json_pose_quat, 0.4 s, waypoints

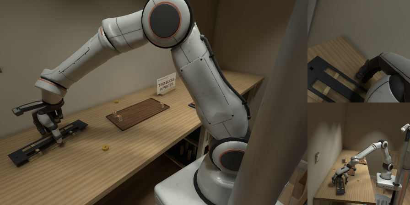R 594 445 841, 1 1 -100, 92 38 2, 100, tips 21 6 177, 33 127 178, 9 126 178, -15 57 94, -30 55 84. Base. Camera -101 355 1264, 75 -48 -46, -54 -84 -2
{"arm": {"position": [0.594, 0.445, 0.841], "rotation": [0.004, 0.556, 0.831, 0.007], "gripper": 0.100, "thumb": [0.021, 0.006, 0.177], "index": [0.033, 0.127, 0.178], "middle": [0.009, 0.126, 0.178], "ring": [-0.015, 0.057, 0.094], "little": [-0.030, 0.055, 0.084]}, "base": [0.000, 0.000, 0.000]}

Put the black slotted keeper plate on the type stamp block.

{"arm": {"position": [0.594, 0.445, 0.831], "gripper": 0.092, "thumb": [0.021, 0.010, 0.177], "index": [0.033, 0.123, 0.178], "middle": [0.009, 0.122, 0.177], "ring": [-0.014, 0.057, 0.094], "little": [-0.030, 0.055, 0.085]}}
